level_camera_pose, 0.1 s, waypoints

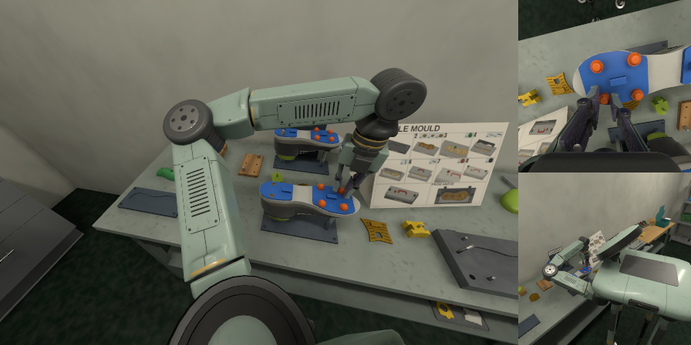R 226 360 302, 0 100 0, -92 0 39, 17. Base. Head -12 45. Camera 1350, 0 71 71, 100 0 0
R557590326500600500408500539017 B500500500 E500500

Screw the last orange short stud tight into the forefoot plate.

R557590326500600500423500564000 E499500
